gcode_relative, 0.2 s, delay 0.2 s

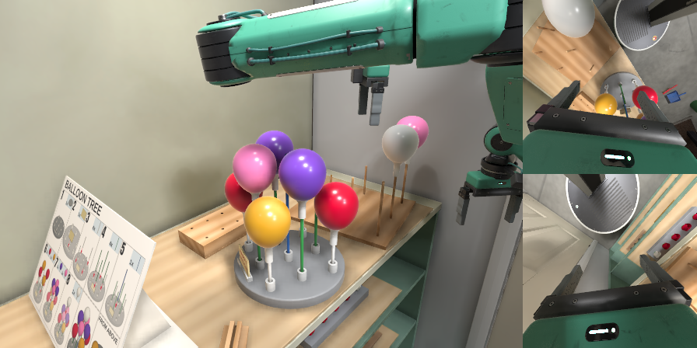R 202 -99 122, 0 0 -100, 50 87 0, 110. L 421 101 376, -1 2 -100, -83 56 2, 110. Base. Camera -136 722 569, 80 -45 -39, -51 -86 -5

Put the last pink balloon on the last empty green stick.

T2 G91 G1 X10.8 Y-46.8 Z-3.8 A-0.1 B-0.2 C0.7 S109.9
